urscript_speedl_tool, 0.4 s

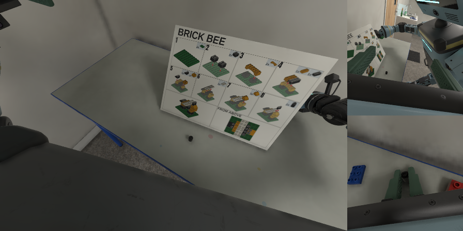R 488 428 389, -9 54 83, 99 -1 11, 14. L -252 80 240, 92 7 -39, -39 0 -92, 110. Base. Camera 450, 0 84 54, 100 0 0

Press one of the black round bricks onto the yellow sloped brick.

speedl(in_tool([0.082, 0.003, -0.056, -0.02, 0.00, 0.01]), a=5) # right
rq_move(254) # right
speedl(in_tool([0.000, 0.000, 0.000, 0.00, 0.00, 0.00]), a=5) # left
rq_move(0) # left
set_base([0.000, 0.000, 0.000])
